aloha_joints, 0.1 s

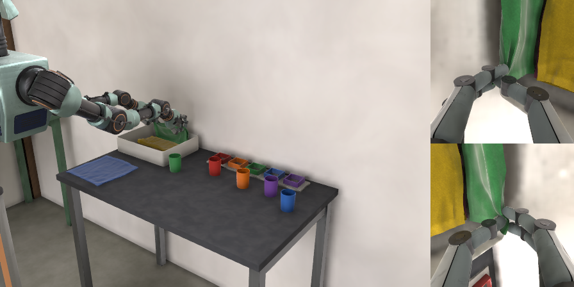R joints 50 -11 36 -5 -37 4, 819 -87 114, 75 14 -65, 65 0 76, 0, tips 0 -4 144, 12 8 148, -12 14 144. L joints 49 -11 38 -6 -38 5, 817 93 113, 75 -13 -65, -66 -1 -75, 0, tips 0 -6 141, 12 0 145, -12 -16 144. Torso joints 742. Base. Camera -636 -1416 844, 73 57 -38, 61 -79 -1
[0.863, -0.196, 0.663, -0.108, -0.671, 0.094, 0.00, 0.000, -0.006, 0.141, 0.012, 0.000, 0.145, -0.012, -0.016, 0.144, 0.878, -0.198, 0.635, -0.091, -0.653, 0.072, 0.00, 0.000, -0.004, 0.144, 0.012, 0.008, 0.148, -0.012, 0.014, 0.144, 0.742, 0.000, 0.000, 0.000]

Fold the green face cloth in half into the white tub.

[0.821, -0.201, 0.725, -0.111, -0.731, 0.089, 0.00, 0.000, -0.026, 0.126, 0.012, 0.021, 0.133, -0.012, -0.001, 0.138, 0.838, -0.206, 0.694, -0.110, -0.718, 0.087, 0.00, 0.000, 0.023, 0.125, 0.012, -0.020, 0.132, -0.012, -0.001, 0.138, 0.742, 0.000, 0.000, 0.000]
